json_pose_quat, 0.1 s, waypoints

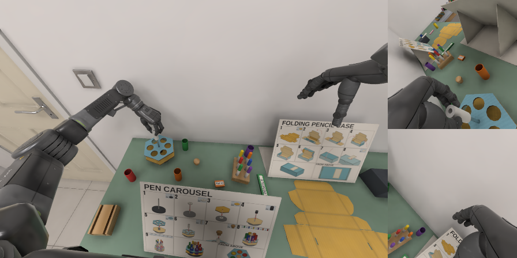R 405 -301 459, 0 0 -100, 97 26 0, 96, tips 15 -12 123, 21 106 124, 4 106 125, -13 107 122, -28 104 102. L 511 236 196, 2 -2 -100, 25 97 -2, 13, tips 15 -33 124, 24 -60 125, 6 -62 125, -10 -43 56, -22 -42 51. Base. Head 5 46. Camera 72 6 690, 69 6 -72, 9 -100 0
{"right": {"position": [0.405, -0.301, 0.459], "rotation": [0.001, 0.608, 0.794, -0.002], "gripper": 0.096, "thumb": [0.015, -0.012, 0.123], "index": [0.021, 0.106, 0.124], "middle": [0.004, 0.106, 0.125], "ring": [-0.013, 0.107, 0.122], "little": [-0.028, 0.104, 0.102]}, "left": {"position": [0.511, 0.236, 0.196], "rotation": [0.011, 0.127, 0.992, -0.011], "gripper": 0.013, "thumb": [0.015, -0.033, 0.124], "index": [0.024, -0.060, 0.125], "middle": [0.006, -0.062, 0.125], "ring": [-0.010, -0.043, 0.056], "little": [-0.022, -0.042, 0.051]}, "base": [0.000, 0.000, 0.000], "head": [0.088, 0.803]}

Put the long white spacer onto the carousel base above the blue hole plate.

{"right": {"rotation": [0.003, 0.607, 0.795, 0.001]}, "left": {"position": [0.511, 0.236, 0.190], "rotation": [0.007, 0.126, 0.992, -0.008], "gripper": 0.000, "thumb": [0.016, -0.046, 0.120], "index": [0.023, -0.054, 0.123], "middle": [0.006, -0.055, 0.122], "ring": [-0.010, -0.041, 0.057], "little": [-0.021, -0.042, 0.051]}, "head": [0.089, 0.790]}
